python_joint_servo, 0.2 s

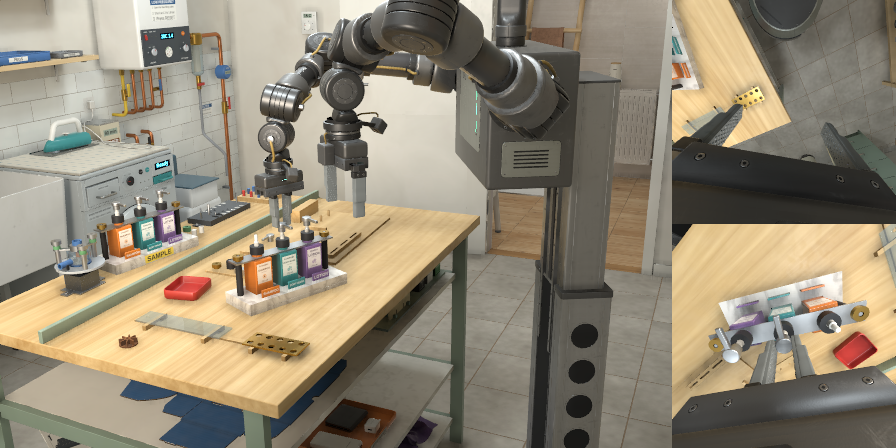R joints 100 8 -116 83 -67 12 -142, 563 -97 183, 0 0 -100, 79 61 0, 22. L joints 130 43 -120 129 -71 21 -165, 420 292 335, 0 0 -100, -39 92 0, 110. Torso joints 863. Base. Camera 454 1598 709, -1 -95 -30, -100 2 -3
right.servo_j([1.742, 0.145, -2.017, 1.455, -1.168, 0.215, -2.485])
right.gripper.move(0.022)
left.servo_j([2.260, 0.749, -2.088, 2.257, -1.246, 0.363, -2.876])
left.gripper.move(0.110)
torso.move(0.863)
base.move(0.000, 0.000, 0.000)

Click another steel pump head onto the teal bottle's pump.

right.servo_j([1.733, 0.145, -2.022, 1.449, -1.163, 0.210, -2.489])
right.gripper.move(0.001)
left.servo_j([2.259, 0.748, -2.088, 2.252, -1.246, 0.364, -2.879])
